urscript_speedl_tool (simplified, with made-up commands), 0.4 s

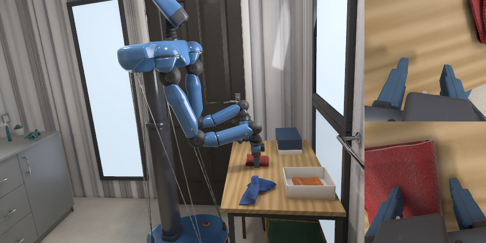R 358 684 1562, 6 98 20, -27 21 -94, 65. L 370 630 1802, 7 96 -27, -65 -16 -74, 46. Base. Camera 712, -3 25 97, 99 11 0

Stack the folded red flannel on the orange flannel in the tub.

right: speedl(in_tool([0.000, 0.005, 0.014, 0.00, 0.00, 0.00]), a=5)
right: rq_move(80)
left: speedl(in_tool([0.000, 0.000, 0.000, 0.00, 0.00, 0.00]), a=5)
left: rq_move(131)
set_base([0.000, 0.000, 0.000])
